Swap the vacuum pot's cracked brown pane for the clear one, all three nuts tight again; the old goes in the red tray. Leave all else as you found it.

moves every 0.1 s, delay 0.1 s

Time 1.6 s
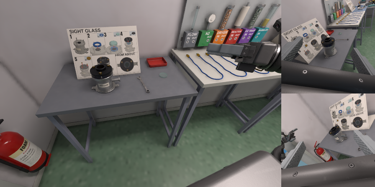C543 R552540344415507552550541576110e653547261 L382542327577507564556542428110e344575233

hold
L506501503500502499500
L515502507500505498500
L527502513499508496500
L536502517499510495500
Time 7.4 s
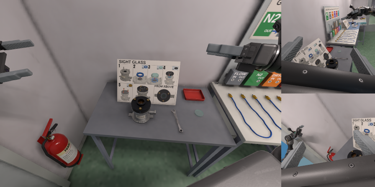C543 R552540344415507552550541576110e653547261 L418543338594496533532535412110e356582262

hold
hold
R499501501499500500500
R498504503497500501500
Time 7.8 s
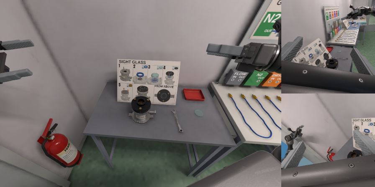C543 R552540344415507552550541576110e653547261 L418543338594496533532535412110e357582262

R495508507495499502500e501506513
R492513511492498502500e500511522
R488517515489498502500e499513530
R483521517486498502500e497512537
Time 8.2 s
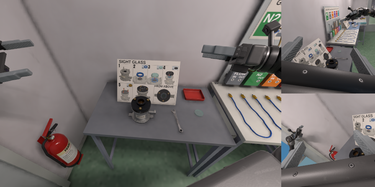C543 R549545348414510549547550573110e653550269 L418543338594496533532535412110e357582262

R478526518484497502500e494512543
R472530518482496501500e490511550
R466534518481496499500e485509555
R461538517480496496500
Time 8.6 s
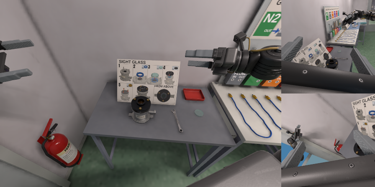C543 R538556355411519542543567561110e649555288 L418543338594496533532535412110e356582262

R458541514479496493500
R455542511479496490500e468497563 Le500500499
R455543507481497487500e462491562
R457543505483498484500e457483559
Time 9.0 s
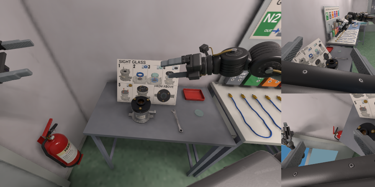C543 R521573360413540529549576543110e638554312 L418543338594496533532535412110e356582262

R461544502484499481500e454479555
R467542502487501479500e449474550
R474539502491502478500e446472543
R480536504494504476500e445468538
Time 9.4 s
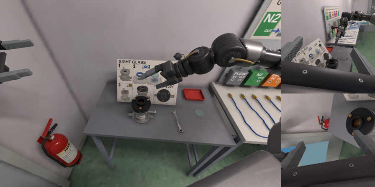C543 R508590361427566519568567530110e619545333 L418543338594496533532535412110e356582262

R487531506497505476500e445464530
R493524509500506477500e446463523
R499519511503506478500e449465516
R503512513505507480500e452468511
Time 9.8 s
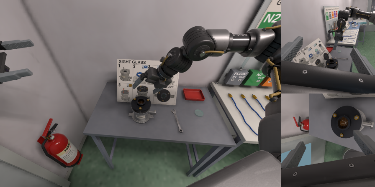C543 R504600364452585522587543523110e598532342 L418543338594496533532535412110e357582262

R506508513506507481500e456470507
R507503513506506484500e461472503
R506500512506505487500
R506498510505504490500
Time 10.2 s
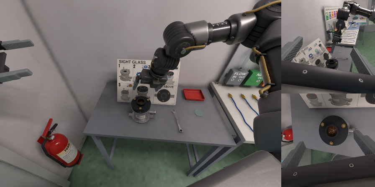C543 R507602369474591532596521518110e583521344 L418543338594496533532535412110e357582262

R505498507504503493500
R503499505503502496500
R501499502
hold
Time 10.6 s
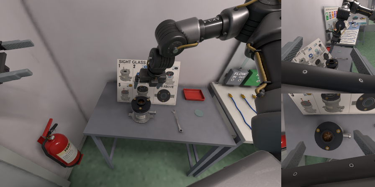C543 R508602372481591536598514515110e578519344 L418543338594496533532535412110e356582262

hold
R510507500498500499495
R522516499496501498480e515507499
R538528499493501497500e526515499
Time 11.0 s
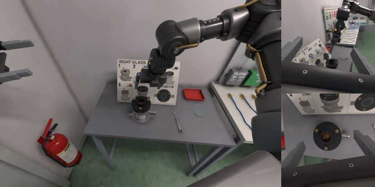C543 R513605371483593533598513514097e581520345 L418543338594496533532535412110e357581262

R549535498491501496467
R556541497488502495500
R558542496487502494477
R558542497486502493500
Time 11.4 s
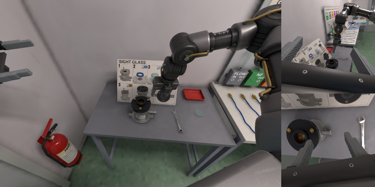C543 R532619370489597521599509511057e594530343 L418543338594496533532535412110e356582262

R557541496487502493493e525522495
R555540497488502493500e522520495
R551537497490502494500e522526495
R540528498493501496500e517525496
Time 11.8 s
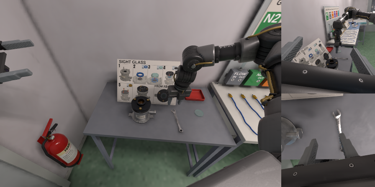C543 R555637369499600503600501507050e604539342 L418543338594496533532535412110e356582262

R528519498495501497500
R514510499
hold
hold
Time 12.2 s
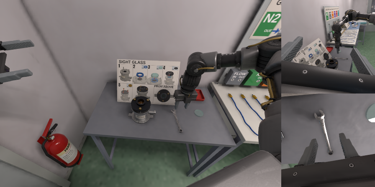C543 R561641369500600500600500507050e607544341 L418543338594496533532535412110e356582262

hold
hold
R498507493500500500494
R495517485500500500480
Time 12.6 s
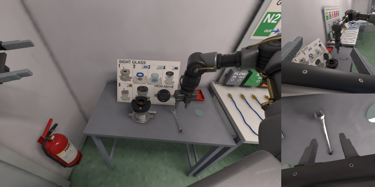C543 R560642367501600500600499507047e607544341 L418543338594496533532535412110e356582262

R493531480
R493540481e498532504
R495539487e497531504
R498532493
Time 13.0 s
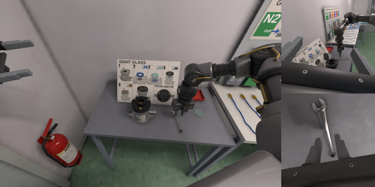C543 R558657361501600500600499507030e606555342 L418543338594496533532535412110e356582262

R499521499
R500515499
R500507500
R500503500
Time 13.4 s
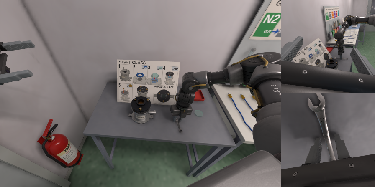C543 R558662361501600500600499507030e605559343 L418544338594496533532535412110e356582262

hold
hold
R500500500500500500470
hold
hold
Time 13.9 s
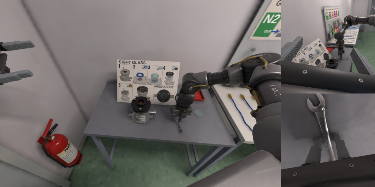C543 R558663361501600500600499507021e605559343 L418544338594496533532535412110e356582262

hold
hold
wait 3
R498489499501504501500
R495477499502509501500
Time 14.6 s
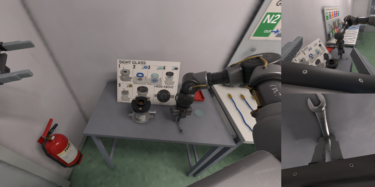C543 R558662361501600500600499506012e605559343 L418544338594496533532535412110e356582262

R485463497503518502500
R474456495504526503500
R461455493505535505500e487476506
R452458491506541507500e477476510
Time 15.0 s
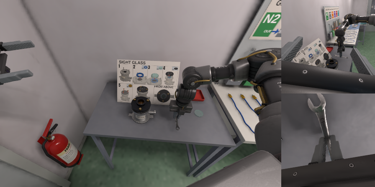C543 R550648359498600505598504479012e604551343 L418544338594496533532535412110e356582262

R447463489506545509500e467479513
R443467489505547511500e459481515
R442472488504548513500e452482515
R440476488504548514500e443476514
